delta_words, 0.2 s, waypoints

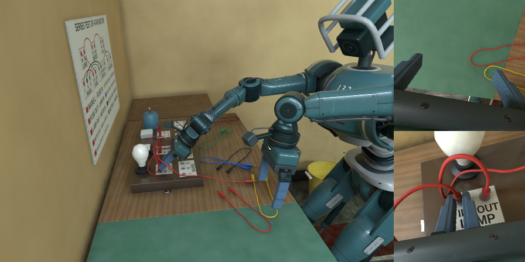R -153 533 977, -71 70 -7, -10 0 100, 11. L 154 421 631, -19 98 -1, -7 -1 100, 110. Base. Camera 595, -2 38 92, 100 5 0

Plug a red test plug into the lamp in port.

R right 1 down 16 tipaway 0 close 11 L left 1 down 1 tipright 1 B500500500
